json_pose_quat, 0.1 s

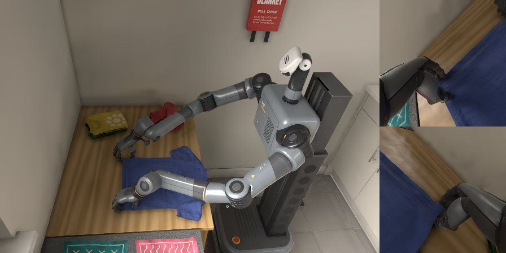R 772 -110 20, 1 1 -100, 99 17 1, 40, tips 17 18 124, 26 75 125, 6 75 124, -15 75 121. L 756 179 19, 1 0 -100, -99 17 -1, 40, tips 17 -18 124, 26 -75 125, 6 -75 125, -15 -75 121. Base. Camera 659 967 1156, -14 -75 -65, -99 12 8
{"right": {"position": [0.772, -0.110, 0.020], "rotation": [0.000, -0.644, -0.765, -0.007], "gripper": 0.040, "thumb": [0.017, 0.018, 0.124], "index": [0.026, 0.075, 0.125], "middle": [0.006, 0.075, 0.124], "ring": [-0.015, 0.075, 0.121]}, "left": {"position": [0.756, 0.179, 0.019], "rotation": [0.004, -0.645, 0.764, -0.004], "gripper": 0.040, "thumb": [0.017, -0.018, 0.124], "index": [0.026, -0.075, 0.125], "middle": [0.006, -0.075, 0.125], "ring": [-0.015, -0.075, 0.121]}, "base": [0.000, 0.000, 0.000]}

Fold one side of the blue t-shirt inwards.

{"right": {"position": [0.774, -0.110, 0.020]}, "left": {"position": [0.758, 0.179, 0.019], "ring": [-0.015, -0.075, 0.120]}}
